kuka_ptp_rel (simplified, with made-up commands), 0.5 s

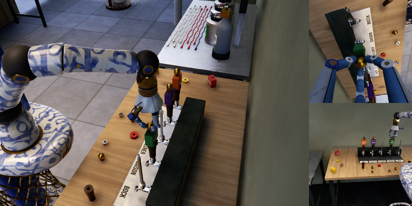R joints 15 39 47 76 -28 77 -106, 575 116 306, 0 1 -100, -73 69 1, 24, tips 0 -20 146, 17 10 146, -18 10 147. Torso joints 573. Base. Camera 816 -451 941, -28 70 -66, 94 33 -4

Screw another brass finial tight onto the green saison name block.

PTP_REL {A1 -5.57, A2 -2.99, A3 -10.57, A4 -0.02, A5 7.18, A6 -2.03, A7 41.99}
GRIP(8.2)
SET_thumb({thumb_x 0.0, thumb_y 1.7, thumb_z -0.5})
SET_index({index_x -2.9, index_y -0.5, index_z -0.9})
SET_middle({middle_x 1.5, middle_y -1.7, middle_z -0.6})
